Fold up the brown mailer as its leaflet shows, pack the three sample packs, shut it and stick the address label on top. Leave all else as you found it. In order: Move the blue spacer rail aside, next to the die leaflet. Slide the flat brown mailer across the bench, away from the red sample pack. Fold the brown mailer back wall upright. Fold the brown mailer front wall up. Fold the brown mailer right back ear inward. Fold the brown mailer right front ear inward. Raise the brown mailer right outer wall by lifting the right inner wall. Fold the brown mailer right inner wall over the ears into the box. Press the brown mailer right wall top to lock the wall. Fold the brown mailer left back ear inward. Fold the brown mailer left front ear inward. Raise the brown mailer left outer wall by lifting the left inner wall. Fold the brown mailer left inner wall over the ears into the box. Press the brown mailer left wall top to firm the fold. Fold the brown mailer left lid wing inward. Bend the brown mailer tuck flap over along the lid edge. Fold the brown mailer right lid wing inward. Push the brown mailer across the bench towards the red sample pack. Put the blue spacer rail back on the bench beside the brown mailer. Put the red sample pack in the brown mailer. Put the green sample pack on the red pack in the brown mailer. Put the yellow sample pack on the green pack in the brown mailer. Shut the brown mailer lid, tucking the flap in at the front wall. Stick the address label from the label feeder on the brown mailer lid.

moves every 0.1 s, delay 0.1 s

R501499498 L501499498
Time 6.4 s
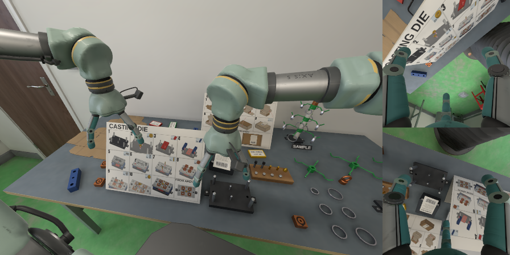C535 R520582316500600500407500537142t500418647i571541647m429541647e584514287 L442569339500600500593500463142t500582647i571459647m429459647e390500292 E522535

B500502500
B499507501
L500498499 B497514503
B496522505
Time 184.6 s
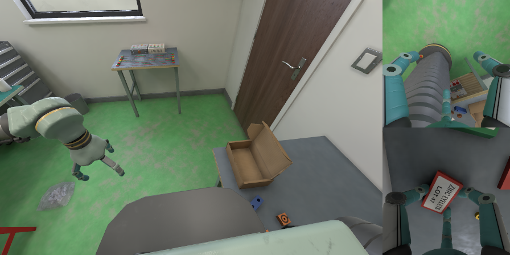C547 R692658256500600500401500513056t500455646i526517646m474517646e636580217 L425612307500600500487500599116t500566647i557467646m443467646e365545271 E492548

hold
R498480499
R497461500
R494440502
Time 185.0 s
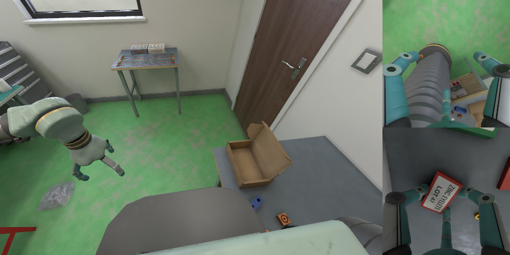C547 R691657256500600500401500513056t500454646i526517646m473517646e636579216 L425612307500600500487500599116t500566647i557467646m443467646e364545271 E492548

R488430505e503463482
R476430511e500467481
R464436518500499500500
R452443524500498500500
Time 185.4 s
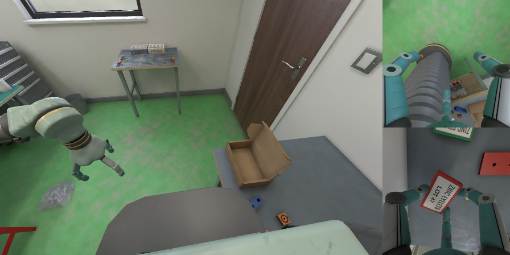C547 R688636258500600500401500513056t500454646i526517646m473516646e637567210 L425612307500600500487500599116t500566647i557467646m443467646e364545271 E492548

R444448529500497500500
R440450531500496501500
R439451532500496501500e503482503
R438452532500496501500e505486509
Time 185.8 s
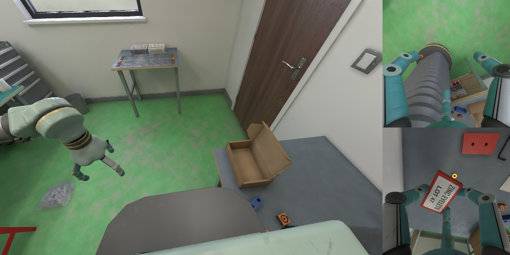C547 R671618267501600500401501510056t500454646i526517646m473516646e636559206 L425612307500600500487500599116t500566647i557467646m443467646e365545271 E492548

R438455534500497501500e508490518
R437461538500496501500
R436468542500496501500
R435474545500496500500
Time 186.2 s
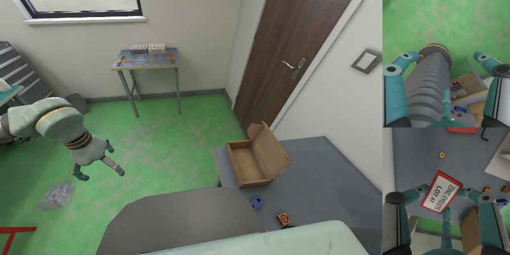C547 R651603279500600500400500506056t500454646i526517646m473516646e638555210 L425612307500600500487500599116t500566647i557467646m443467646e365545271 E492548

R434476546500496500500
R434476546500496501500e512498566
R433476546500496501500
R432478543501496501500
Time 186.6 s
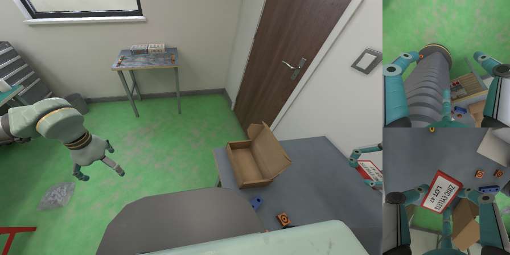C547 R629595295501600500400501501056t500454646i526517646m473516646e643552228 L425612307500600500487500599116t500566647i557467646m443467646e365545271 E492548

R429482540501495500500
R426487536500495500500
R424492532500495501500
R422496530500496501500
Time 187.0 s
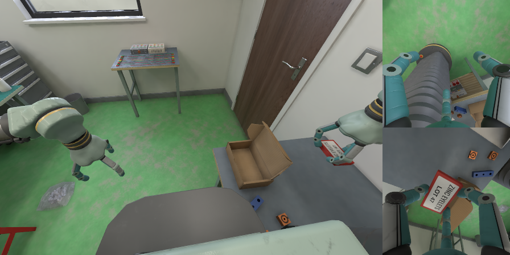C547 R606589309501600500400501496056t500454646i526517646m473516646e644550254 L425612307500600500487500599116t500566647i557467646m443467646e365545270 E492548

R422500528501496501500
R421506526
R423513524500497501500e460499577
R430527521
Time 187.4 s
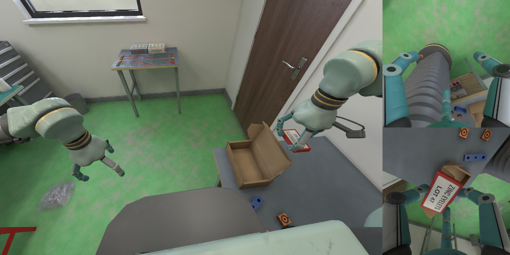C547 R580589319501600500400501491056t500454646i526517646m473516646e636547281 L425612306500600500487500599116t500566647i557467646m443467646e365545270 E492548

R441542518
R456557514
R470568511
R485575509
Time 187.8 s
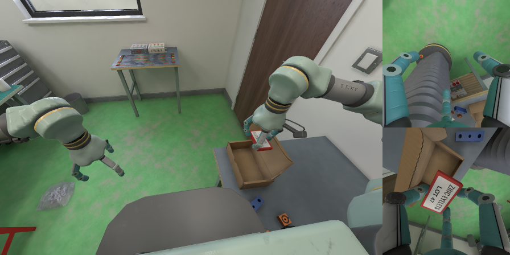C547 R559601326500600499401500489056t500454646i526517646m473516646e624551301 L425612306501600500487500599116t500566647i557467646m443467646e365545270 E492548

R498576508
R515568507501500500500
R526555506
R524534504
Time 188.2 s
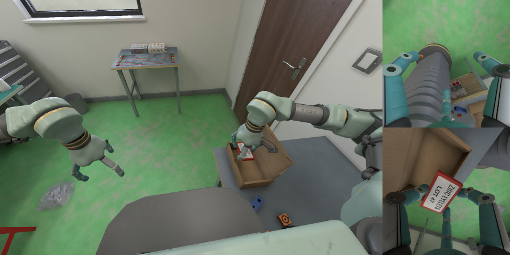C547 R555626330500600499401500489056t500454646i526517646m473516646e621565303 L425612306501600500487500599116t500566647i557467646m443467646e365545270 E492548

R515516502
hold
hold
hold
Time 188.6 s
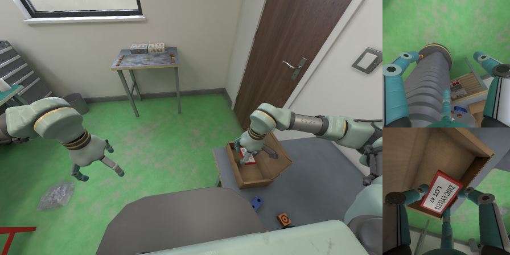C547 R561635331500600500401500489056t500454646i526517646m473516646e623568299 L425612306500600500487500599116t500566647i557467646m443467646e365545270 E492548

hold
R506515499
R511532500i498489498m500491498
R511546500e499517495
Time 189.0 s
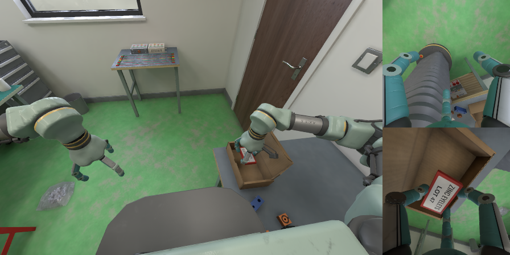C547 R562636331500600500401500489056t500454646i526517646m473516646e624568298 L425612306501600500487500599116t500566647i557467646m443467646e365545270 E492548

R507548500
R502541499
R500531499
R499517499
